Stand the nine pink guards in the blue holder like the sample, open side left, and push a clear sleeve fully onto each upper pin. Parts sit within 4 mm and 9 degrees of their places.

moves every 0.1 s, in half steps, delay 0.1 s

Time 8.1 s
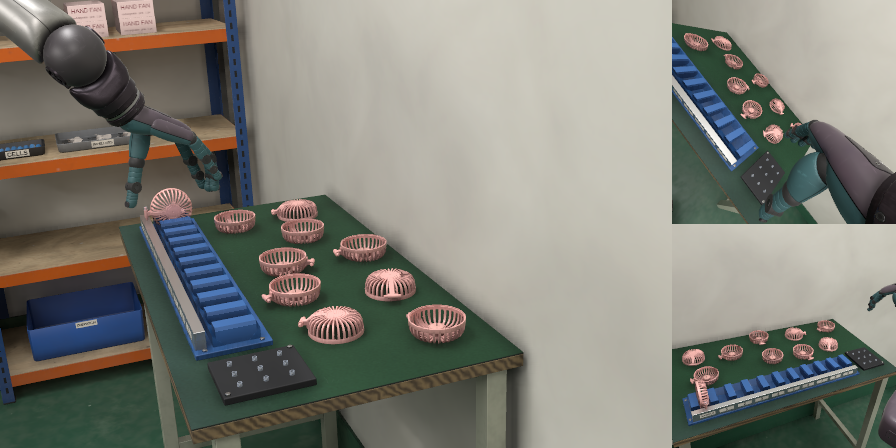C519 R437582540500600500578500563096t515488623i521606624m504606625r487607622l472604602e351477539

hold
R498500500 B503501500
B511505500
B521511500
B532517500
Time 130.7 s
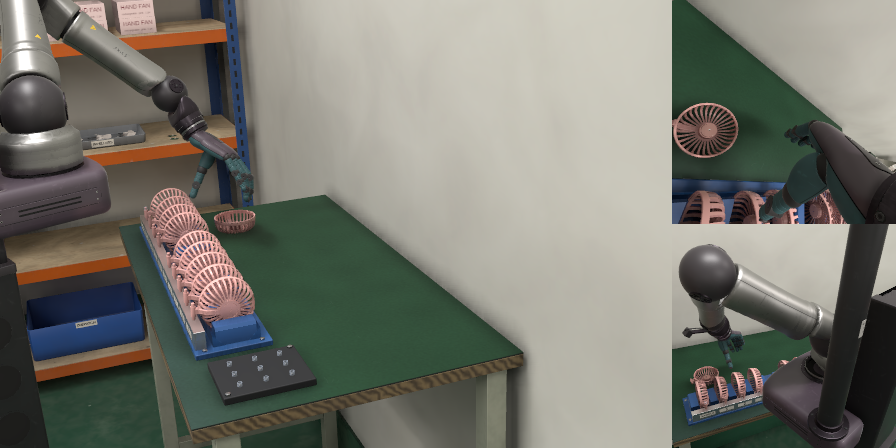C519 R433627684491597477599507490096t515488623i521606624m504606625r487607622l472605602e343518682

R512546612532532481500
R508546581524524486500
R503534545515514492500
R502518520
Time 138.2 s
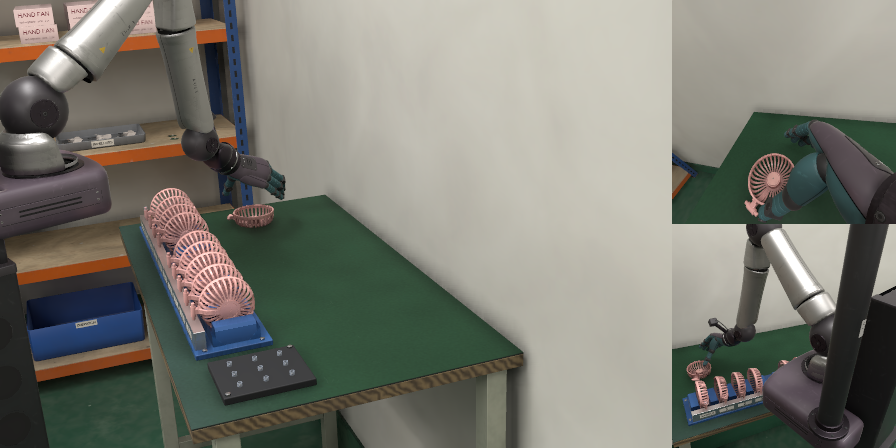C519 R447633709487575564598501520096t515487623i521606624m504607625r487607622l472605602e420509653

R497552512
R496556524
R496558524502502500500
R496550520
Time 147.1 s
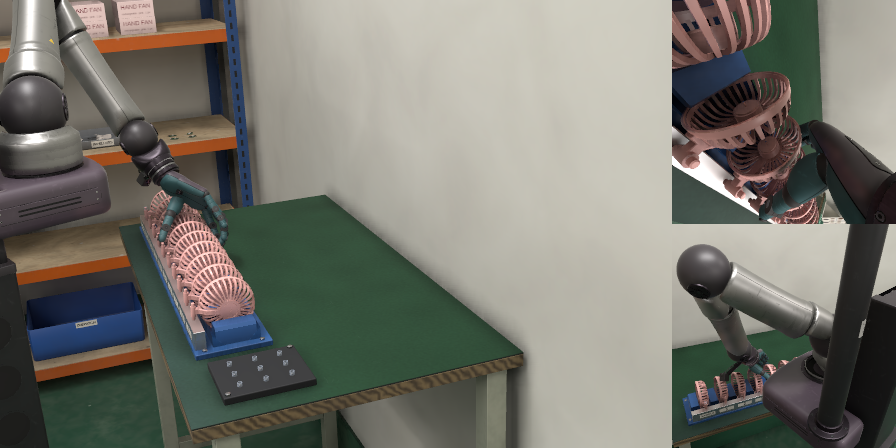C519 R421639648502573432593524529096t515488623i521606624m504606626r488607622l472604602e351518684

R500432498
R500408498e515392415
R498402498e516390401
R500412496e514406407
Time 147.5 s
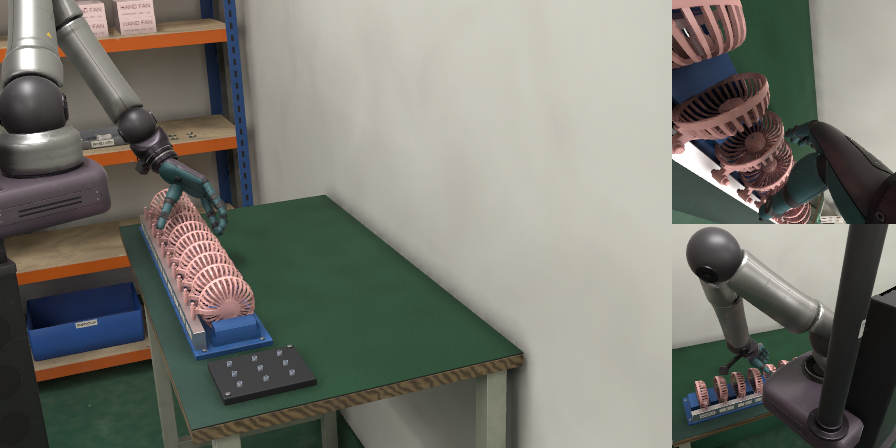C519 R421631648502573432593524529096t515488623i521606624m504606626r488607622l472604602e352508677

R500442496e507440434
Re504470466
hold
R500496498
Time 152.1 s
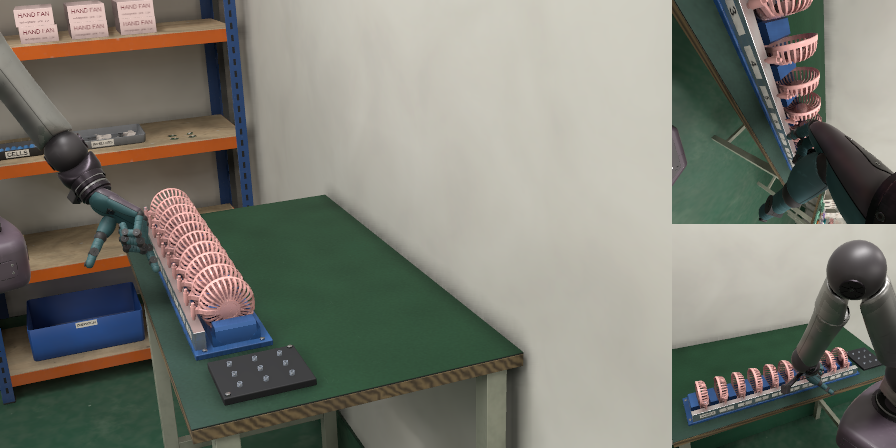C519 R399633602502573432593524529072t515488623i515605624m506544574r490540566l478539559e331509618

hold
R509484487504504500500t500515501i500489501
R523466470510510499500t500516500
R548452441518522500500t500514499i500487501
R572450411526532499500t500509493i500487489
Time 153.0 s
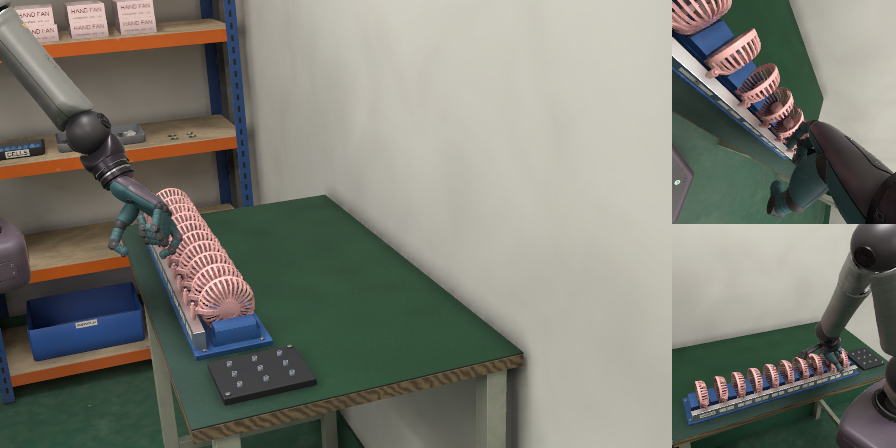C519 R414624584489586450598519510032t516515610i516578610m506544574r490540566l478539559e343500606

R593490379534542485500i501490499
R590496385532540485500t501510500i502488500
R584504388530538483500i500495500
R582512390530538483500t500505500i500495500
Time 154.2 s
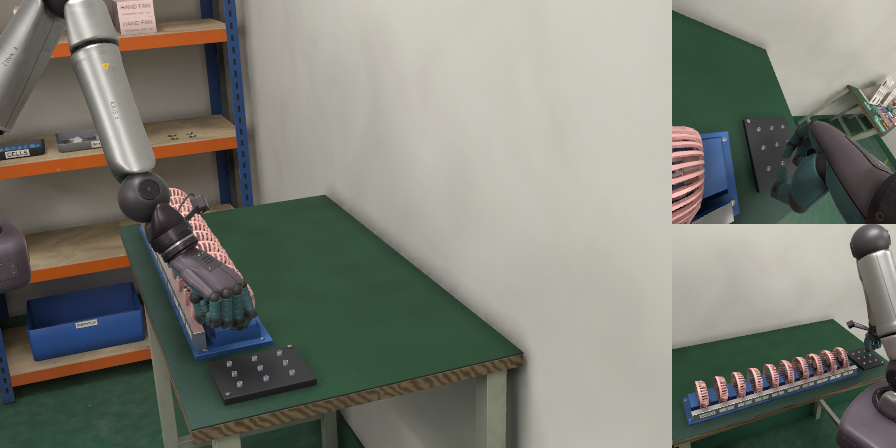C519 R452640538499600499590501457007t517530606i518560607m506543574r490540566l479539559e398512585

hold
R498514498500500498500t500501500
hold
hold
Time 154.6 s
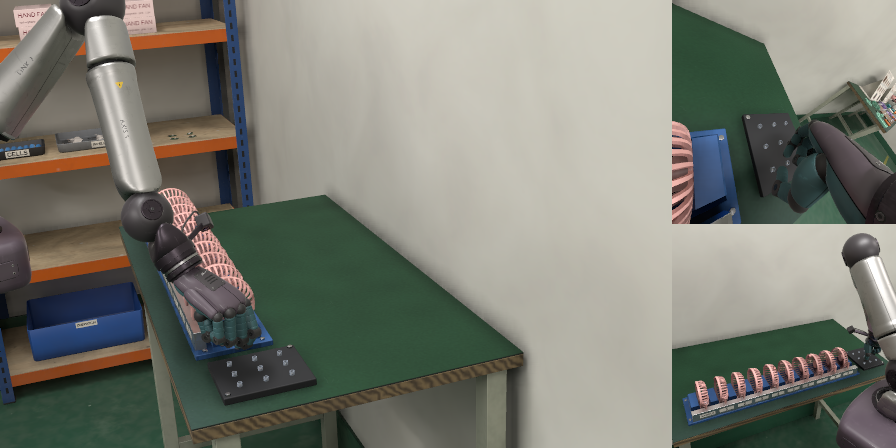C519 R453646537500600500590500456006t517532606i518562608m506543574r490540566l479539560e405519588

hold
hold
hold
R498500502
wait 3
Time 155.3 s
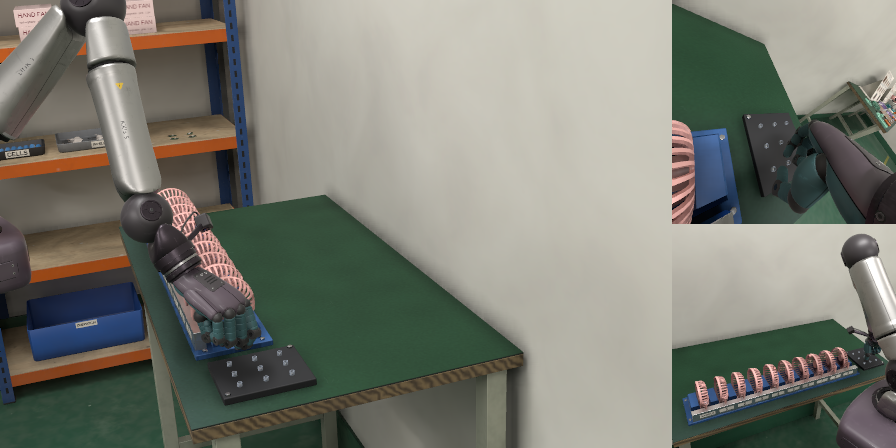C519 R453646537500600500590500456006t517532606i518562608m506543574r490540566l479539560e405520588

R498498500
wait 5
R498518498
R498534496502502500500
R498542496
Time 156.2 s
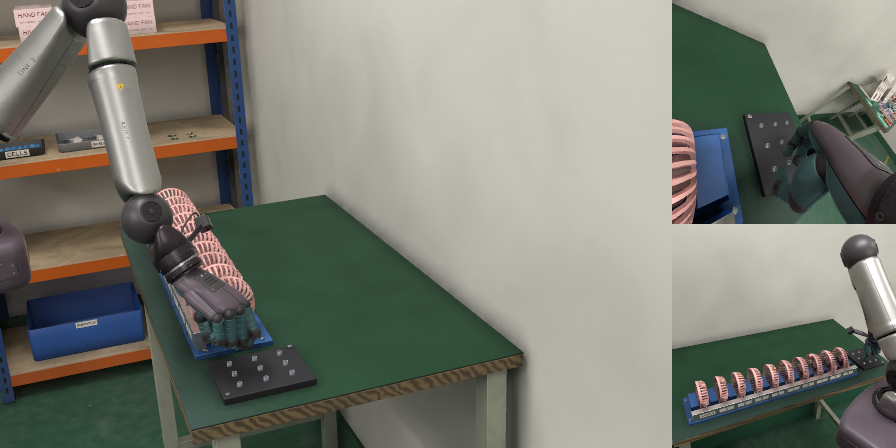C519 R453647537500600500590500456006t517532606i518562608m506543574r490540566l479539560e405520588

R498538496
R498528498
R498518500
hold
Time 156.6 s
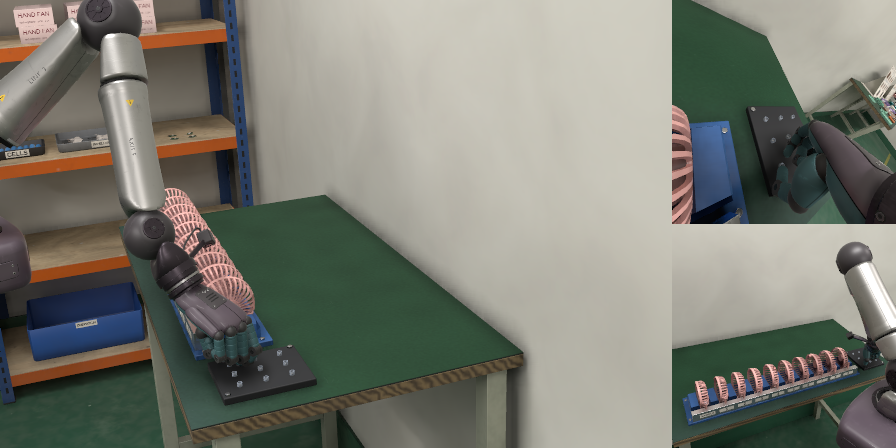C519 R453653537500600500589501455006t517532606i518562608m506543574r490540566l479539560e410526589

R498504500
hold
hold
hold
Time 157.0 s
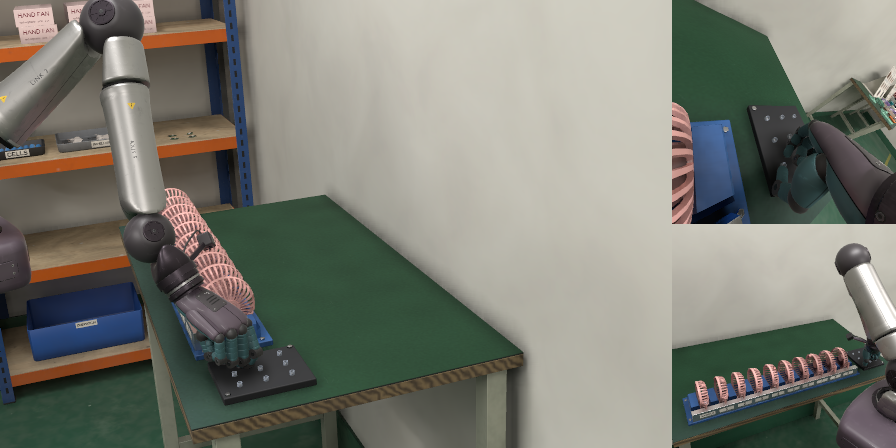C519 R453654537500600500589500455006t517532606i518562608m506543574r490540566l479539560e411527590

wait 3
R498498500
R498496500
R498494500
hold
hold
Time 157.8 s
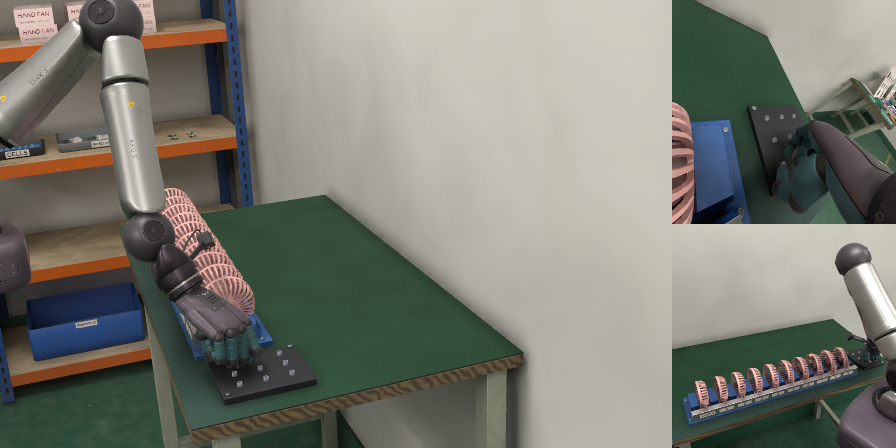C519 R453653537500600500589500455006t517532606i518562608m506543574r490540566l479539560e411527590

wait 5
R498498498498498500500t500505500i501495500
hold
Ri501494500
Rt500499500i500494500
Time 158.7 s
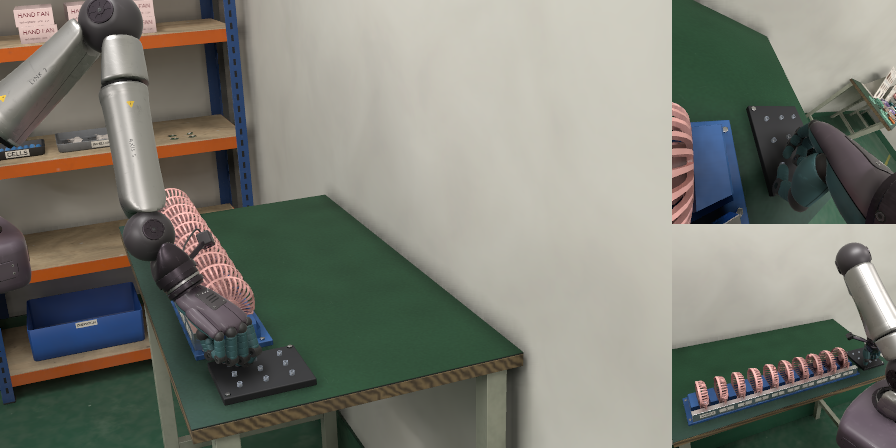C519 R453653537500600500590500456001t517535606i518559608m506543574r490540566l479539560e411527590

Rt500497500i500495500
Rt500498499i500499499
Rt501503499i501497498m500500498r500500498l500500498
Rm500500497r500500497l501500497
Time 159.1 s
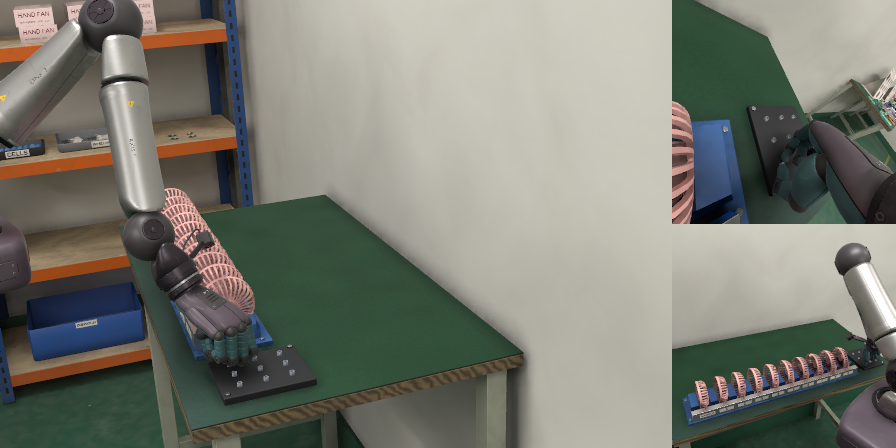C519 R453653537500600500590500456000t517534606i519553608m506543574r490540566l479539560e411527590

Rt500504500i500497500m499500500r499500500l501500500
Rt500501500i500499500m500500501r500500501l500500501
Rt500502498i500498498m500500499r500501499l500501500
Rm500500497r500500497l500500497
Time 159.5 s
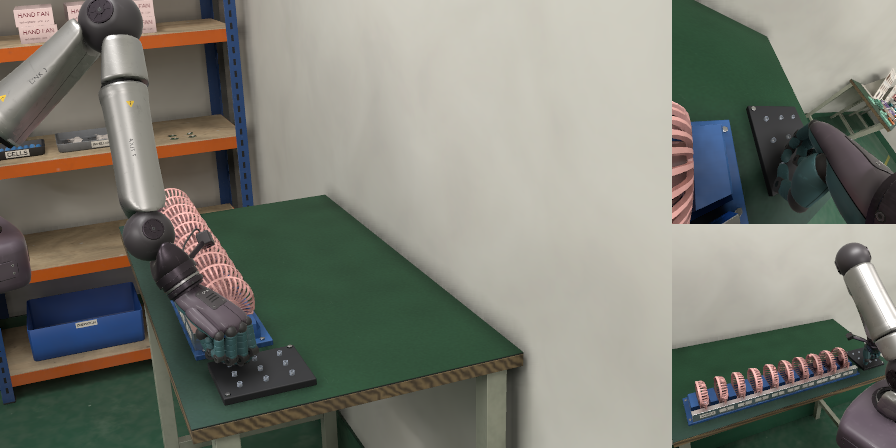C519 R453653537500600500590500456000t518535607i519553608m506543573r490540565l479539559e410527590

Rt500503498i500496498r500500497
Rm500500497r500500497l500500498
Rm500500497r500500497l501501498
Rm500500497
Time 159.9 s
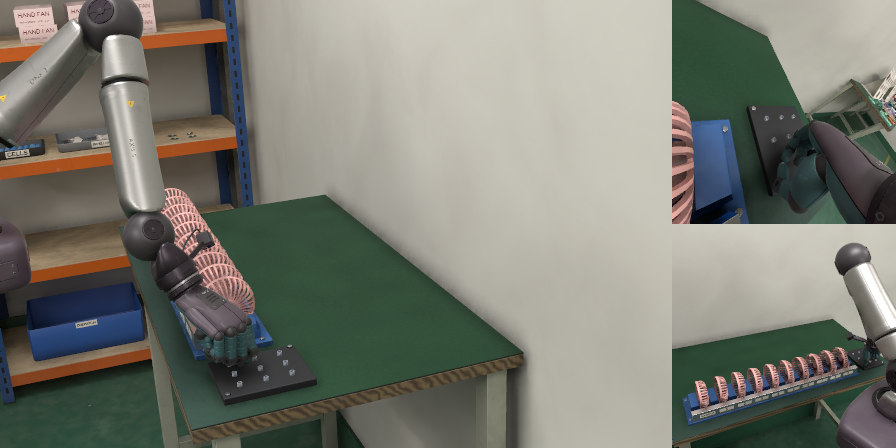C519 R453653537500600500590500456000t518535606i519553607m506543570r490540562l479539556e411527590

Rt500504499l501499500
Rl501499500
hold
hold
hold
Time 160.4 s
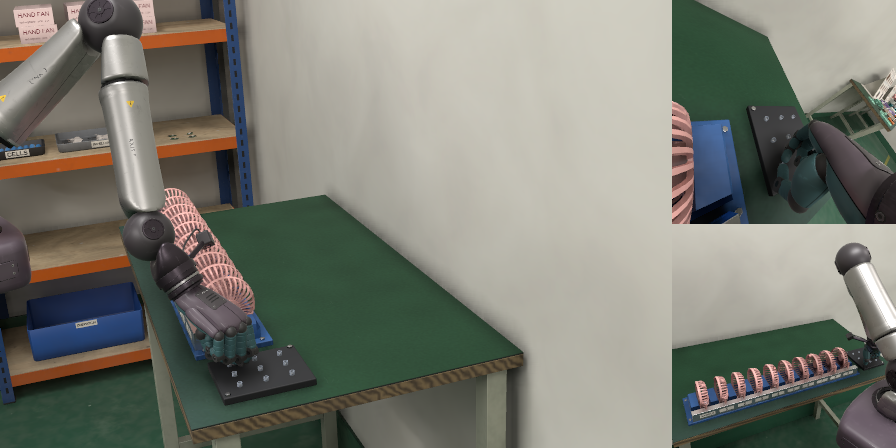C519 R453653537500600500590500456000t518535606i519552608m506543567r490540560l480539555e410527590

Rl501500501
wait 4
R498498500
R498496500
R498494500
R498492498
R498490498
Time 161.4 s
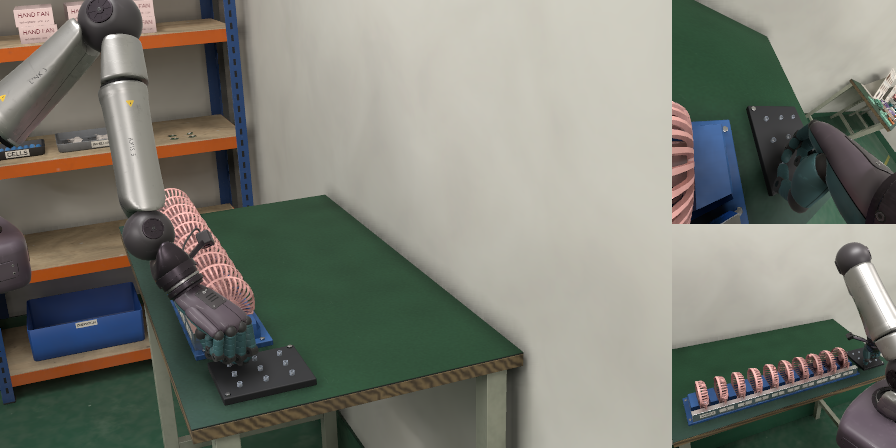C519 R453652537500600500590500456000t518535607i519552608m506543567r490540560l480539555e410527590

R498486498
R496480500
R490470503
R479458512
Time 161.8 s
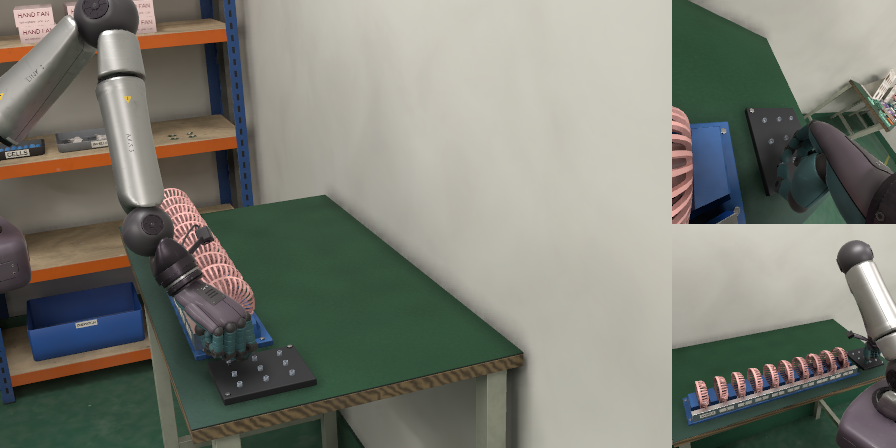C519 R453651537500600500590500456000t518535607i519552608m506543567r490540560l480539555e409525589

R465446527
R452438551
R442436578e400434550
R437442600502500500500e387442565
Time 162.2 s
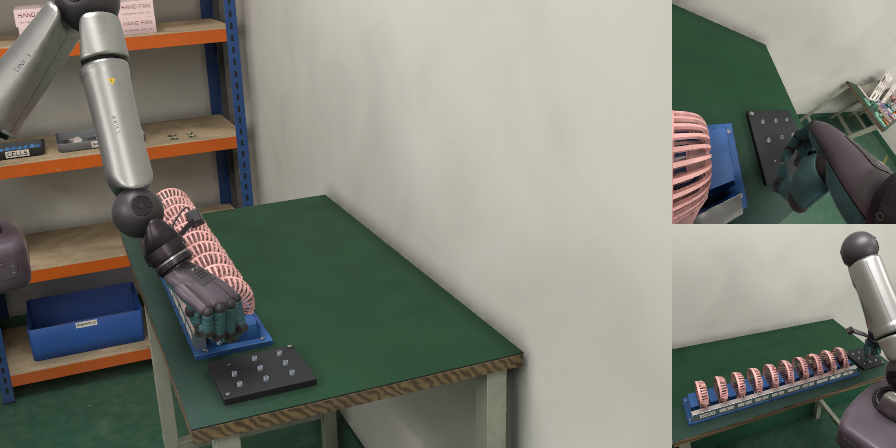C519 R448643540500600499590500456000t518535607i519552608m506543567r490540560l480539555e401516590

R436450612e380452572
R437460618502500502500e376464574
R439466620
R441472625502500502500
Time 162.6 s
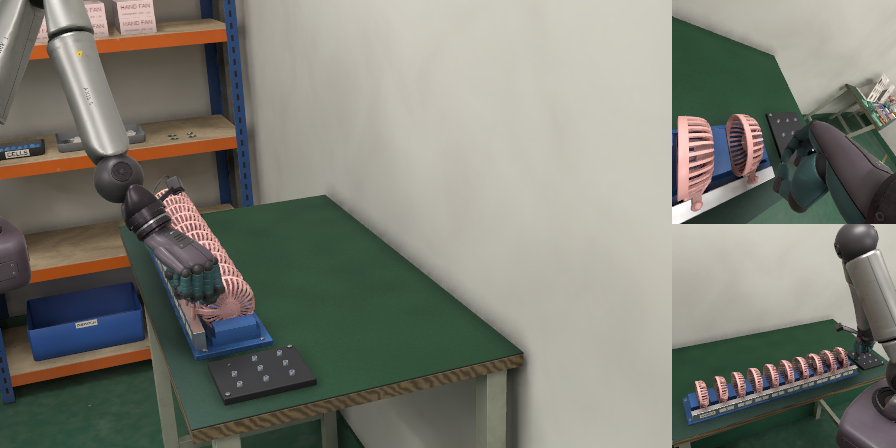C519 R438634557500600500590500456000t518535607i519552608m506543567r490540560l480539555e382508602

R441476625
R443480627
R444484629
R446486629502498502500
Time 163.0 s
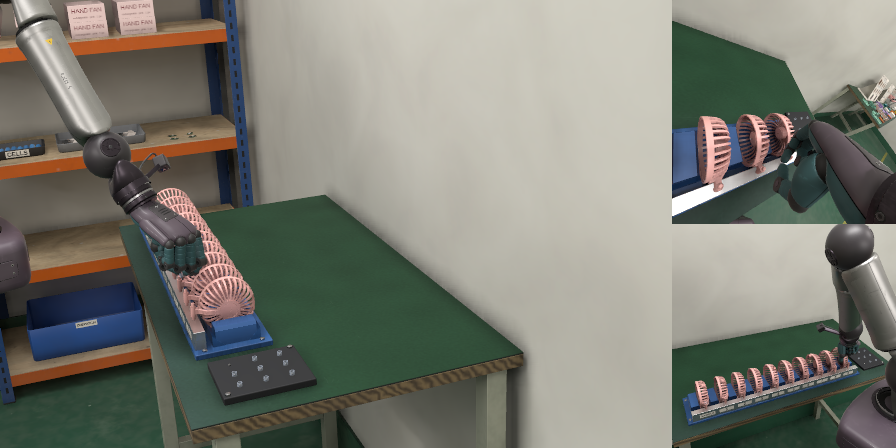C519 R429630577499600501590501455000t518535607i519552608m506543567r490540560l480539555e360506613

R446488631
R448490629
R448492629502500502500e396518511
R448492631e409520507
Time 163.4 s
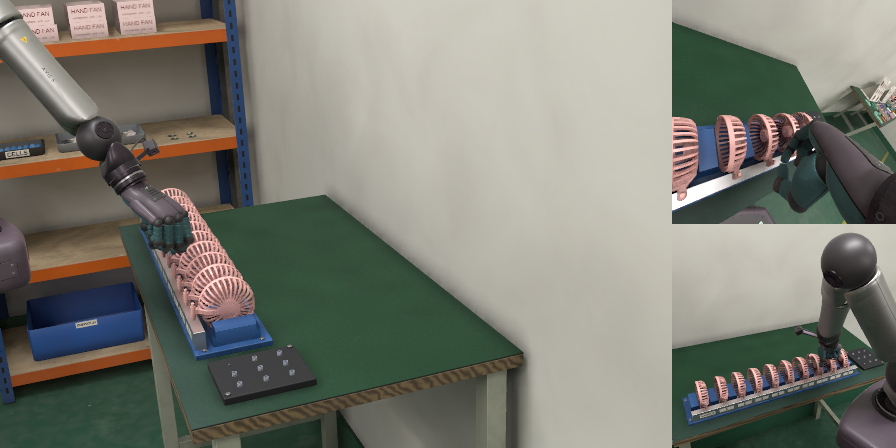C519 R421628598499600501590502456000t518535607i519552608m506543567r490540560l480539555e339509619

R450494630
R452496630
R452498630502500502500
R454500632
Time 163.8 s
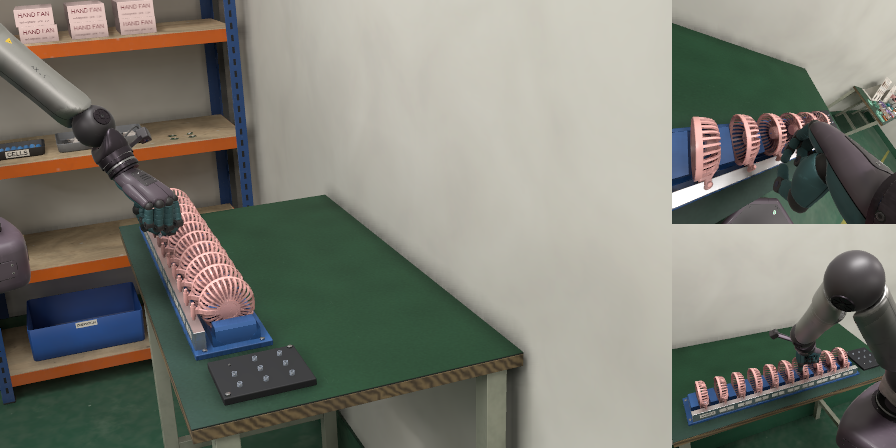C519 R412627620498600501590502456000t518535607i519552608m506543567r490540560l480539555e325513621

R454502632
R456504632502498502500
R456506632
R458508632
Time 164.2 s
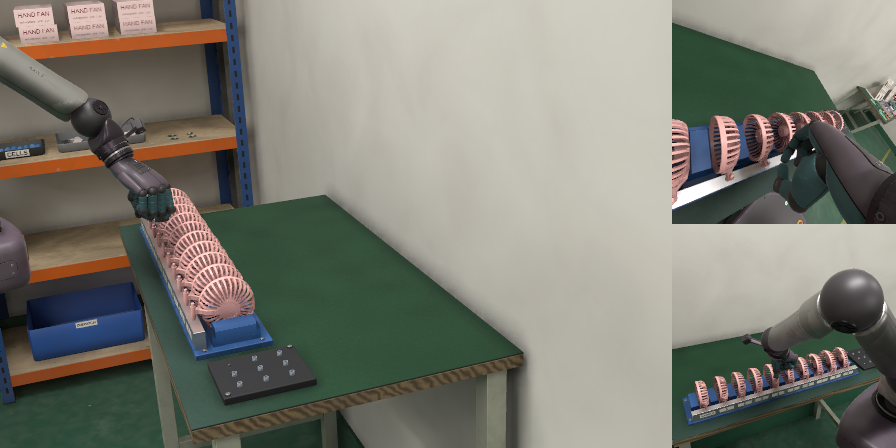C519 R405627641498600502590503456000t518535607i519552608m506543567r490540560l480539555e318518624

R460512633504500502500
R464516633
R468518629
R476522614
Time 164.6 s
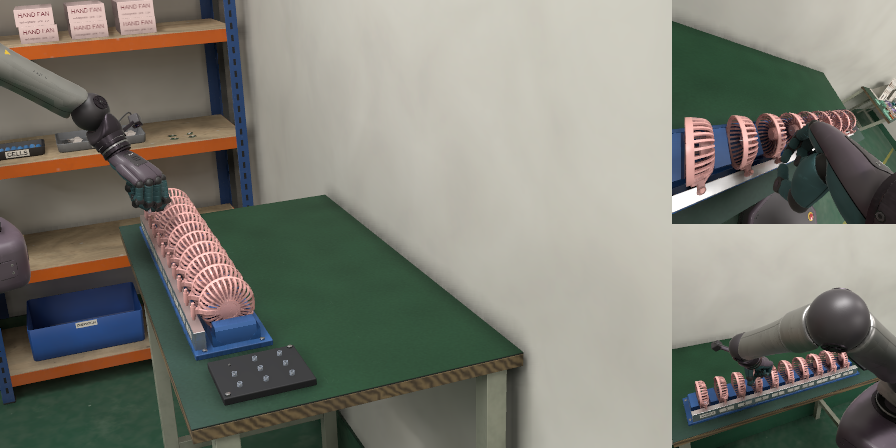C519 R399629663497600503590504456000t518535607i519552608m506543567r490540560l480539555e315525629

R484522595
R495524568
R504522543
R506516521
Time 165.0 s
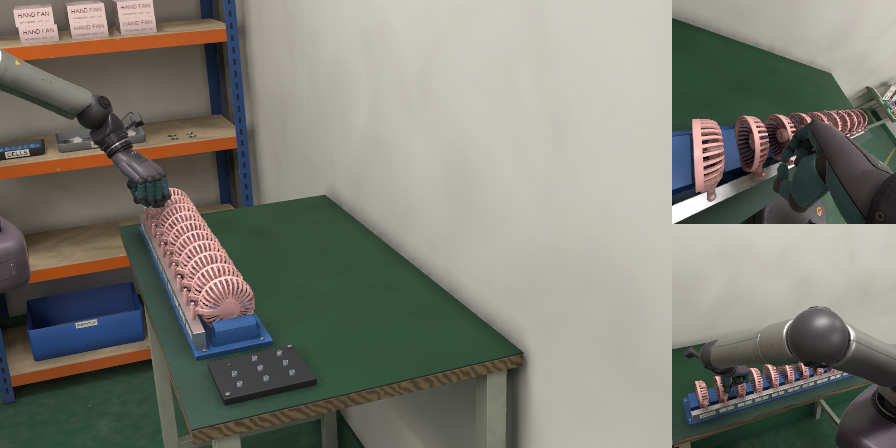C519 R395633680497600503590504456000t518535607i519552608m506543567r490540560l480539555e316534636

hold
hold
hold
R500498498
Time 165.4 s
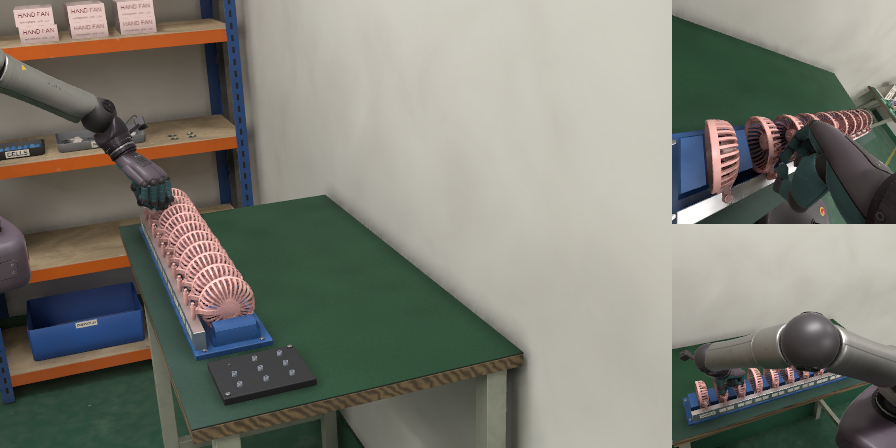C519 R396635683496600503590505456000t518535607i519552608m506543567r490540560l480539555e318536638

hold
R500496498
hold
R500496496
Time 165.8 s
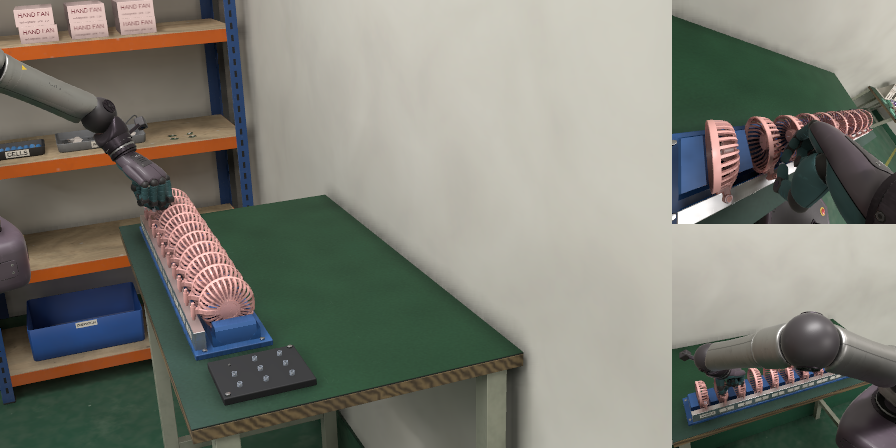C519 R396635683496600503590505456000t518535607i519552608m506543567r490540560l480539555e318536638

hold
hold
R500498498
hold
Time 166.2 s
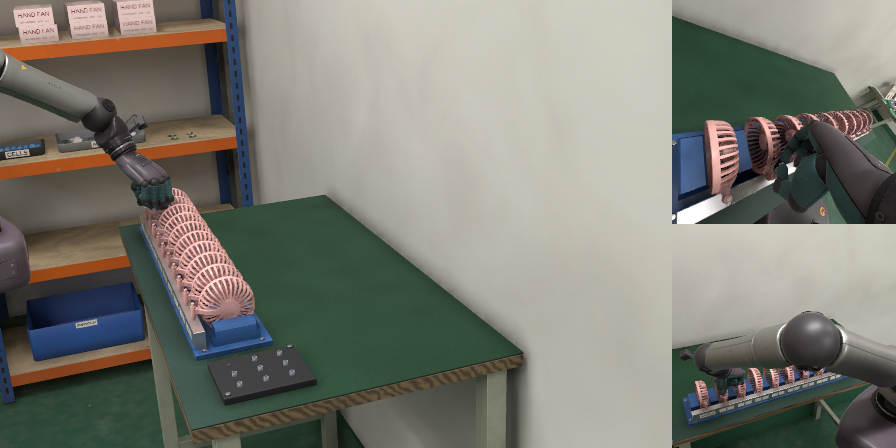C519 R396635683496600503590505456000t517535607i519552608m506543567r490540560l480539555e318536638

hold
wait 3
R496500498508500505500
R490502497513500511500
R486504497518500516500
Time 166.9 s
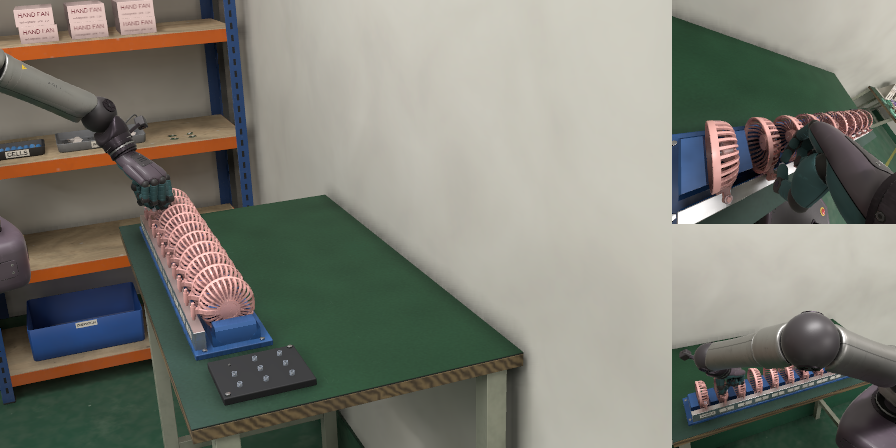C519 R396635683496600504590505456000t517535607i519552608m506543567r490540560l480539555e318536638

R486504497518500518500
R488506499515500514500
R492508499
R494508499
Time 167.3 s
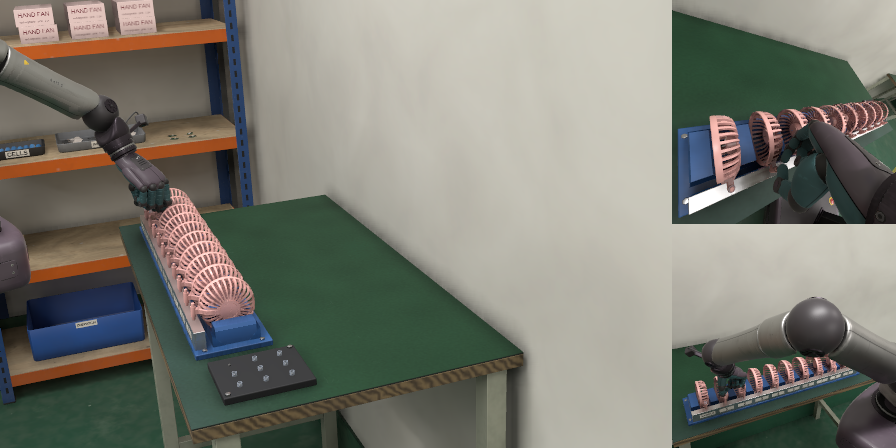C519 R394636684487598513589517457000t517535607i519552608m506543567r490540560l480539555e321530635

R496508498
R498508498
R500508498
R500506498
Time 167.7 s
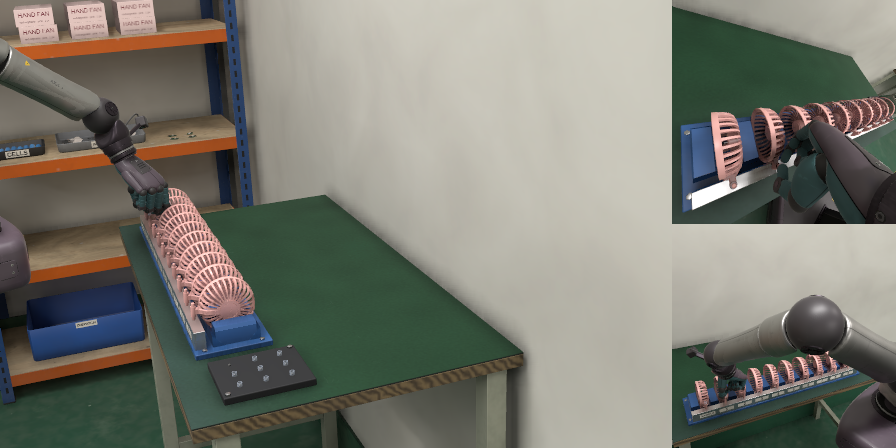C519 R393637684486598515588519457000t517535607i519552608m506543567r490540560l480539555e322530636

hold
hold
hold
hold
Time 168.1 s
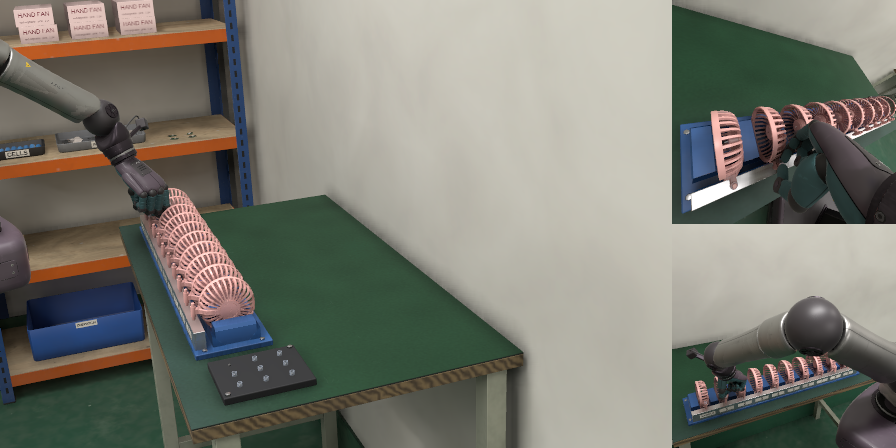C519 R393638684486598515588519457000t517535607i519552608m506543567r490540560l480539555e322531636

hold
R500500498
R500502498
R500504498
R500506498
R498506498
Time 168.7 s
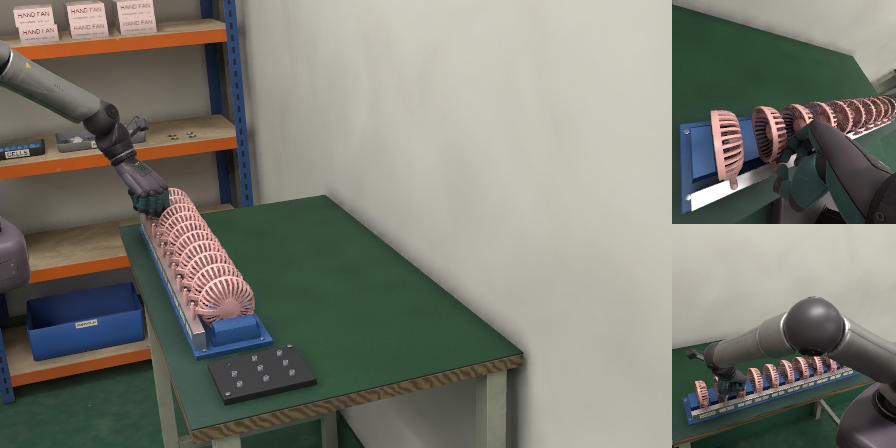C519 R393639684486598515588519457000t517535607i519552608m506543567r490540560l480539555e322531636

R498506498l500499500
Rt500503499
hold
hold
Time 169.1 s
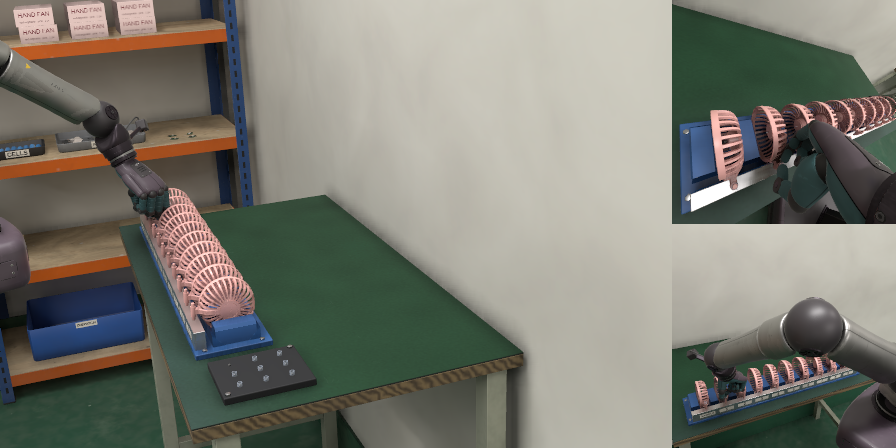C519 R393639684486598515588519457000t517534607i519552607m506543567r490540560l479538555e322532636

R500506498i500499499l500500501
R500508498
hold
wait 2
Ri500499500
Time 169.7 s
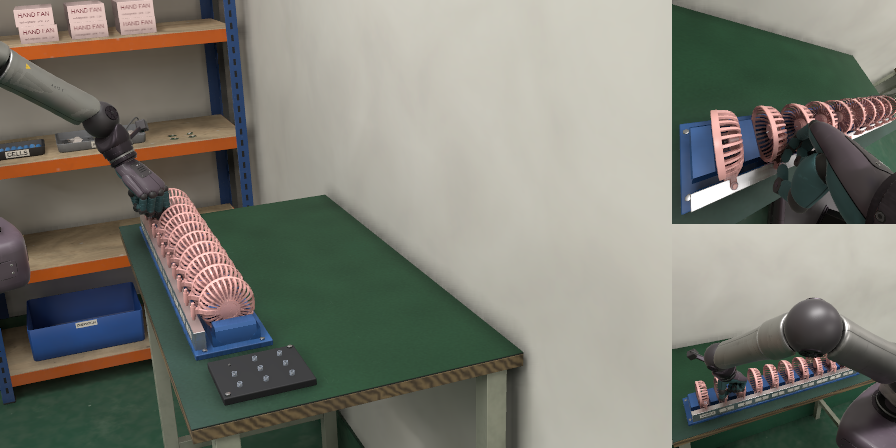C519 R393639684486598515588519457000t518534607i519552607m506543567r490540560l479538556e322532636

hold
hold
R500500498500500500500t500502500
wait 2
R500500498
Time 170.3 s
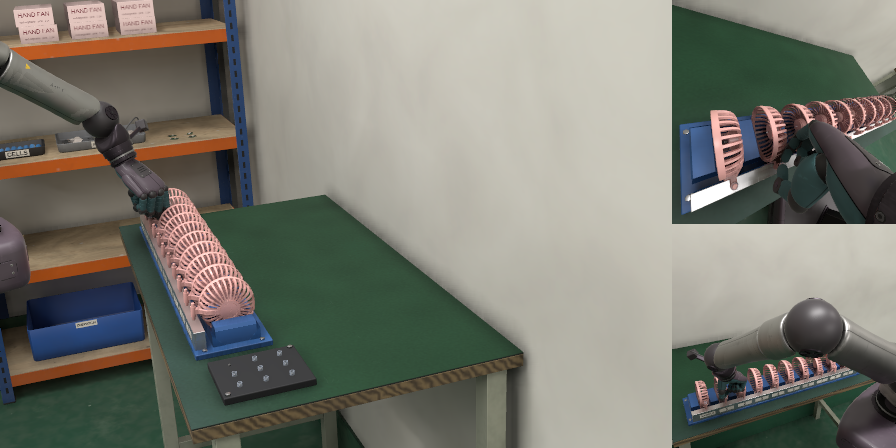C519 R393639684486598515588519457000t518534607i519552607m506543567r490540560l479538556e322532636

hold
hold
R500502498t500502499
R500504498
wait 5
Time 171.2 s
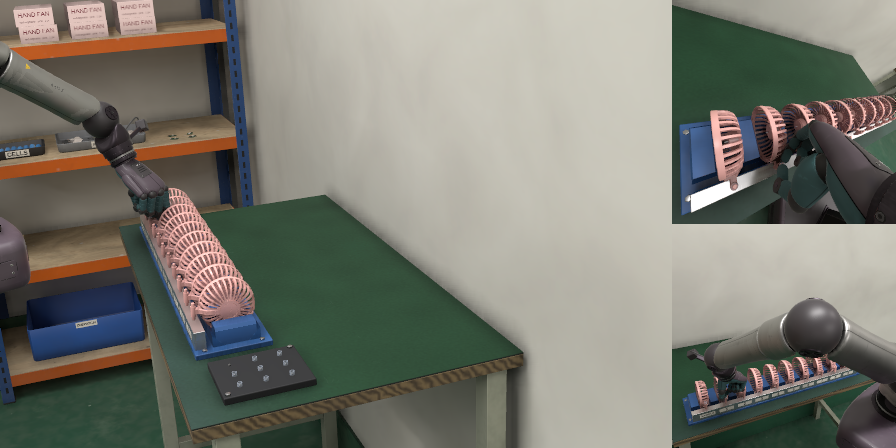C519 R393639684487598515588519457000t518534607i519552607m506543567r490540560l479538556e322532636

R500506498
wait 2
Rt500501500
hold
Ri500500501
Ri500501500
Ri500501500
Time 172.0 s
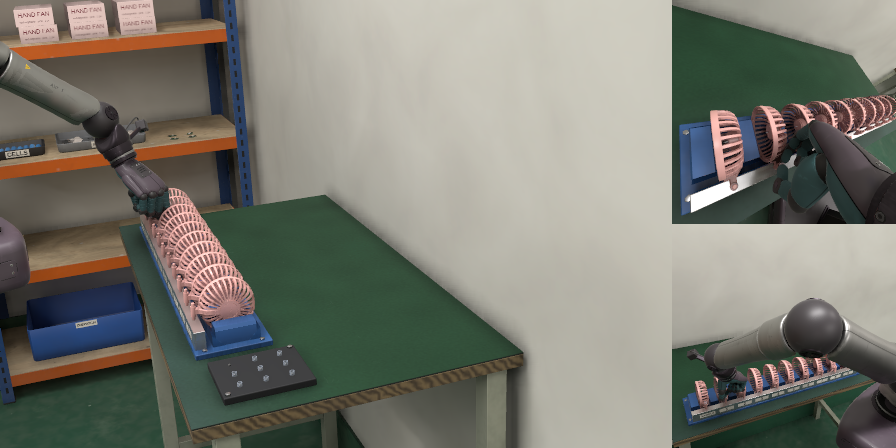C519 R393639684487598516588519457000t518534607i519552607m506543567r490540560l479538556e322532636

Ri500501500
R500506500i500500501
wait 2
R500502498i500501500
R500500498t500501500i500501500
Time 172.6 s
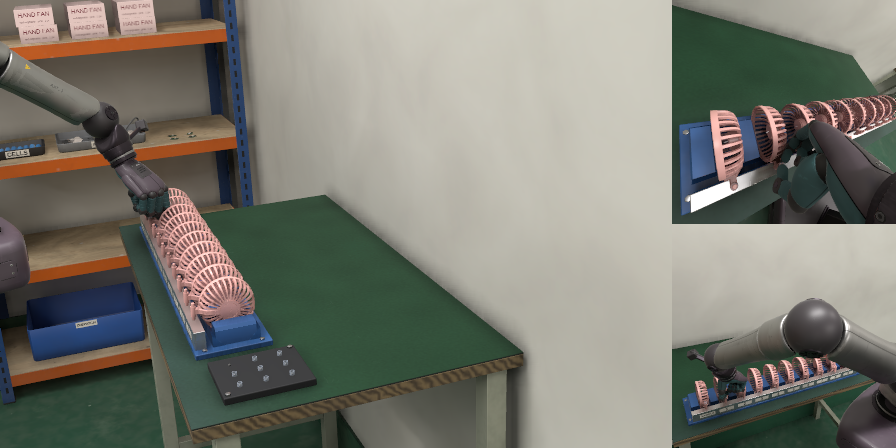C519 R393639684487598516588519457000t518534607i519552606m506543567r490540560l479538556e322532636

R500498498494500495500t500498500i500503500
R498496498487500489500t500495500i499505500
R498494500482500484500
R498494500482500484500t500497500
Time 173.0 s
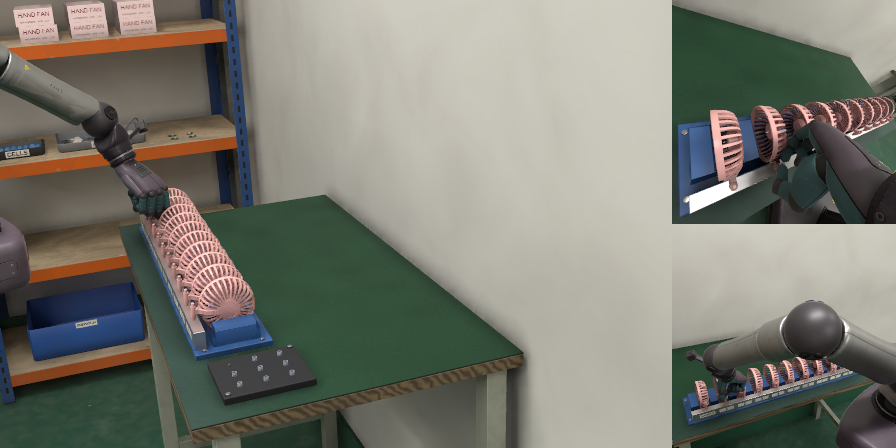C519 R393639684489599513589516457001t518532607i519554606m506543567r490540560l479538556e320533637

R498494500485500488500t500501500i500504500m500500501r500500501
hold
Ri500503501m500500502r500500502l500500502
Rt500501500m500500505r500500502
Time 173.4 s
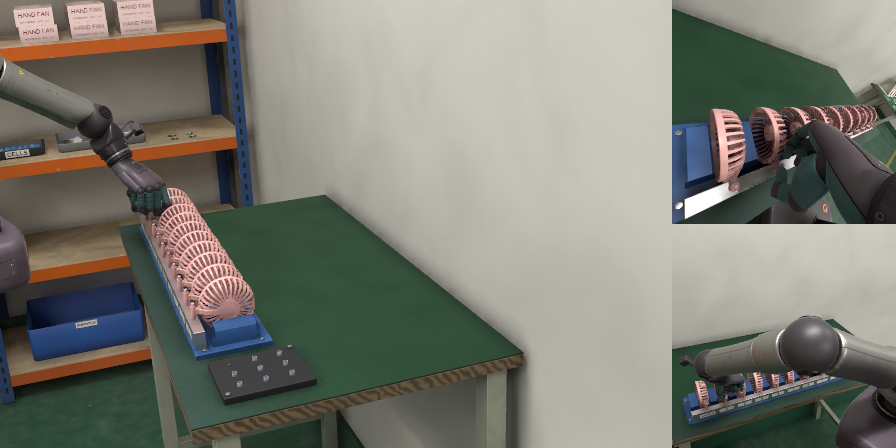C519 R393638684496600504589505456006t518531607i519559606m506543568r490540561l479538556e316538638

Ri499502502m500500505r500500502
Ri499501501m500500504r500500502l501501501
Rr500500502l501501501
Rm500500501r500500502
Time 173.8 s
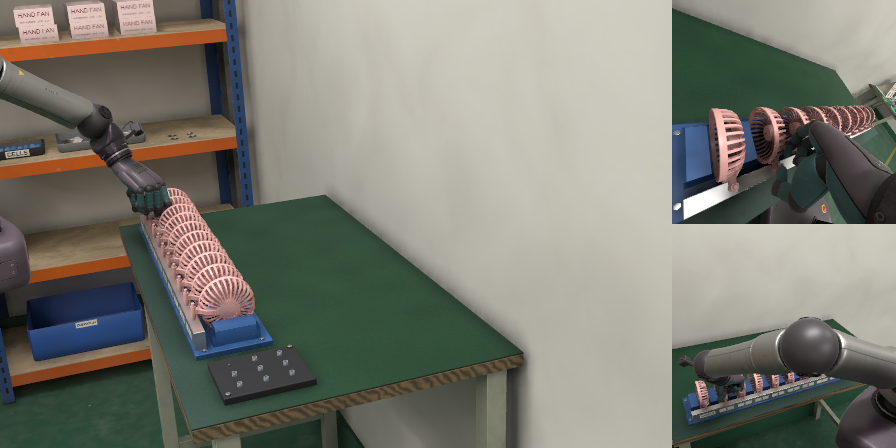C519 R393638684496600504589505456006t518532607i518562608m506543573r490540564l479538558e316538638

Rr500500502l500500501
Rl500500501
hold
hold
R498500496
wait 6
R500500498t500505500i501495500
R500502498502500500500
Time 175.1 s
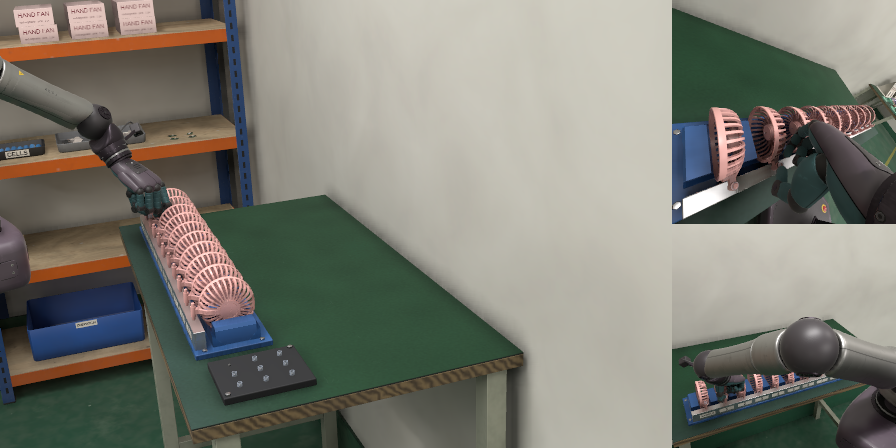C519 R393639684496600504589505456006t518532607i518562608m506543574r490540566l479539560e316538638

Ri501495500
Rt500498500i500495500
Ri500495500
Ri500495500
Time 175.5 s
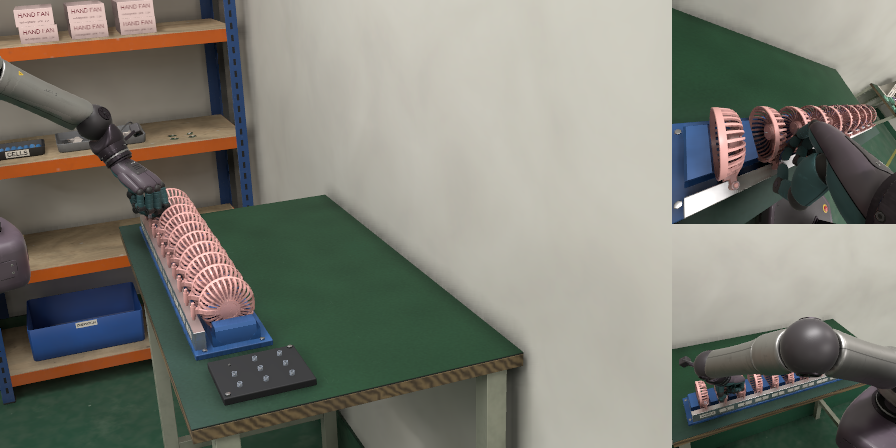C519 R393639684496600504589505456000t518535607i519555608m506543574r490540566l479539560e316538638

Rt500502499i500498499l500500499
Rt500505498i500498498m500500497r500500497l500500498
Ri500498498l501500497
Rm500500497r500500497
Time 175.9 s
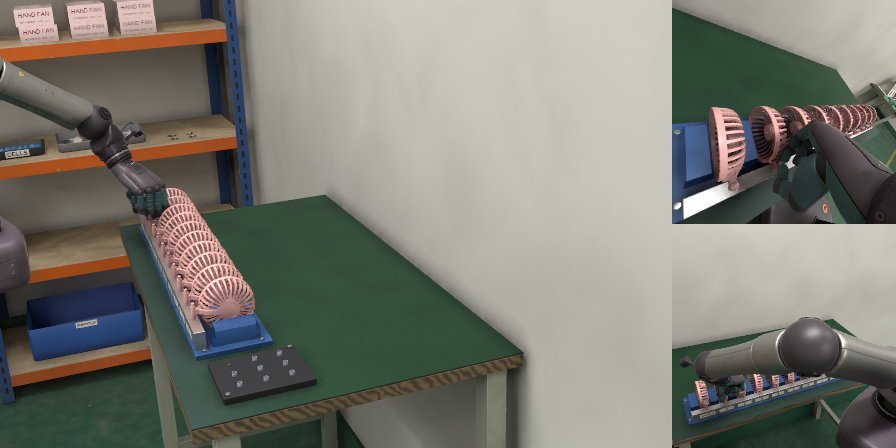C519 R393639684496600504589505456000t518535606i519553608m506543572r490540564l479539558e316538638

Rm500500497r500500497l501501497
Rm500500497
Rm500500497r500501498
Rr500501498l500501498
Rm500501498
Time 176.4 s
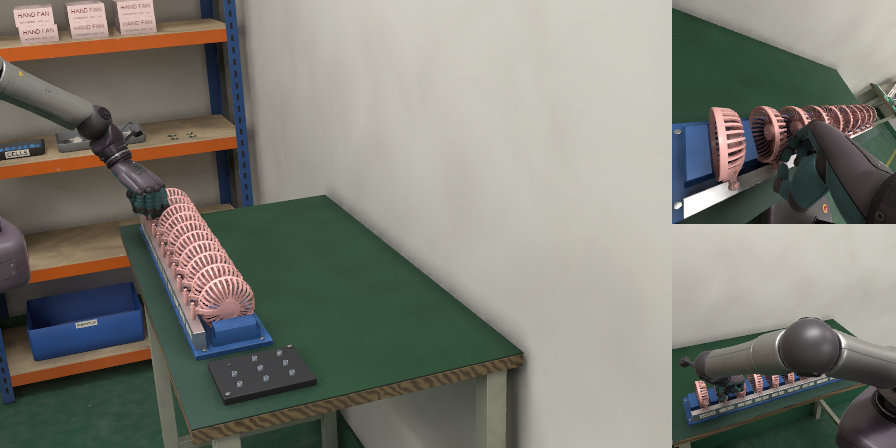C519 R393639684496600504589505456000t518535606i519553608m507543568r490541560l479540555e316538638

hold
Rr499501499l501500500
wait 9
R500500496
R500502496
hold
R500504498
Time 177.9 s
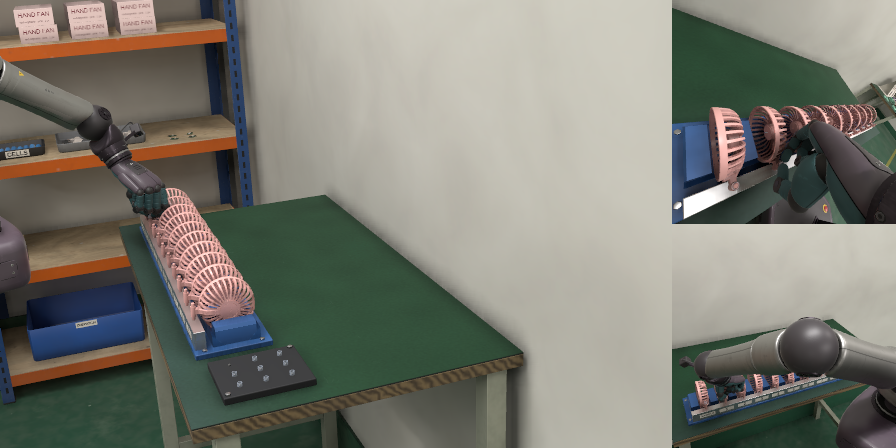C519 R393639684496600504589505456000t518535606i519553608m507544566r490541559l479541554e316538638

R498504498
R498504498
hold
hold
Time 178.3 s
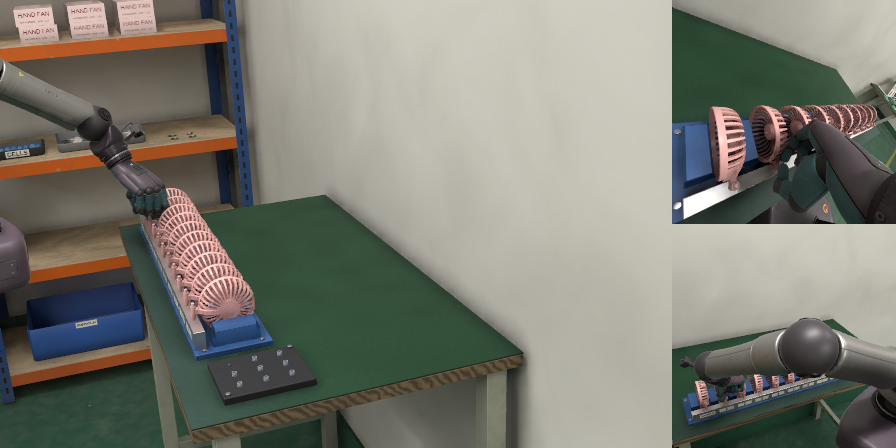C519 R393639684496600504589505456000t517535606i519553608m507544566r490541559l479541554e316538638

hold
Rt500502499i500499499
Rt500500501i500499500l500500501
Rt500498500i500502500l500500501
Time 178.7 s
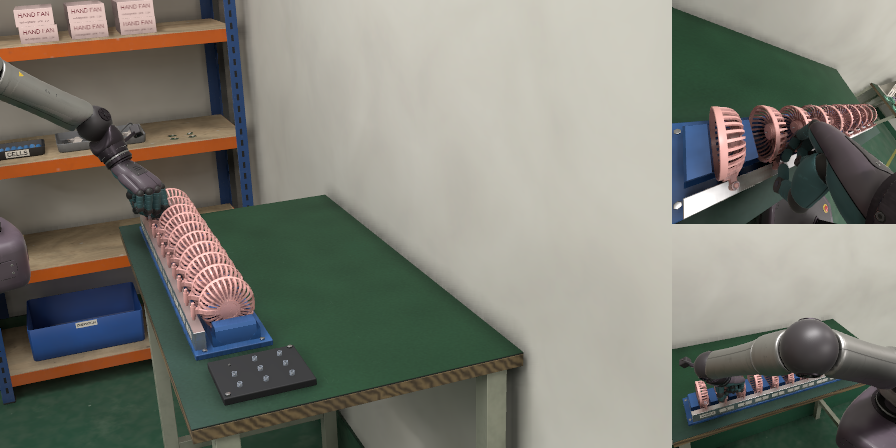C519 R393640684496600505589505456000t517535606i519553607m507544566r490541559l479541554e316538638

Rt500495501i499504500l500500499
Rt500494500i499505500l500500499
Rt500496500
Rt500501500i500503500l501500500
